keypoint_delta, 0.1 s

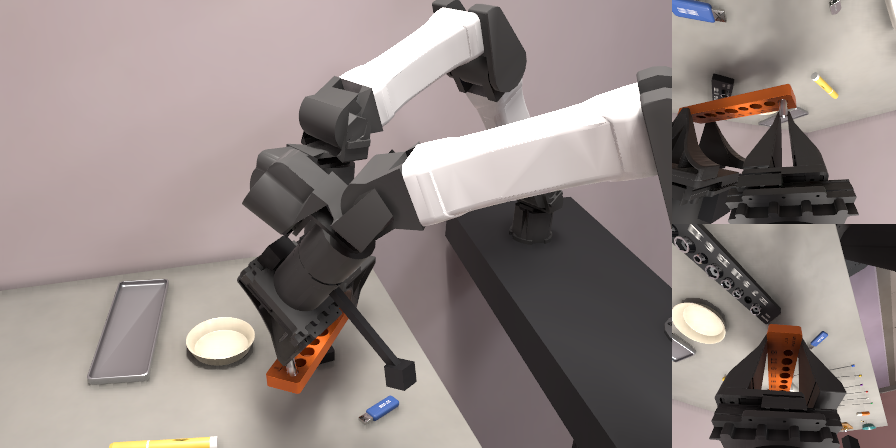R 3 487 722, -4 99 -15, 91 -2 -40, 42. L -52 465 579, -49 80 36, -56 3 -83, 10. Camera 589, 0 46 89, 100 0 0

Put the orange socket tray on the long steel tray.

R500500500510500495492500503 L507505494495490516485490500
